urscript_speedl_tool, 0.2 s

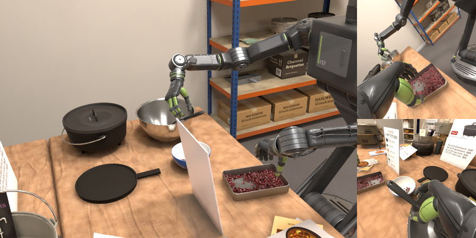R 0 641 1352, 42 84 -34, -62 -1 -79, 45, tips 12 19 124, 22 78 125, 3 79 125, -10 43 56, -22 42 51. L 274 667 981, -4 98 20, 14 20 -97, 56, tips 15 -11 124, 21 -82 125, 4 -82 125, -13 -82 122, -27 -84 109. Camera 1558, -2 45 89, 100 5 0

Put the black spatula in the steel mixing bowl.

speedl(in_tool([0.031, 0.000, -0.100, 0.00, 0.00, 0.00]), a=5) # right
rq_move(138) # right
set_thumb([0.000, 0.000, 0.000]) # right
set_index([0.000, 0.000, 0.000]) # right
set_middle([-0.004, -0.005, 0.001]) # right
set_ring([0.000, 0.000, 0.000]) # right
set_little([0.000, 0.000, 0.000]) # right
speedl(in_tool([0.000, 0.000, 0.000, 0.00, 0.00, 0.00]), a=5) # left
rq_move(107) # left
set_thumb([0.000, 0.000, 0.000]) # left
set_index([0.000, 0.000, 0.000]) # left
set_middle([0.000, 0.000, 0.000]) # left
set_ring([0.000, 0.000, 0.000]) # left
set_little([0.000, 0.000, 0.000]) # left
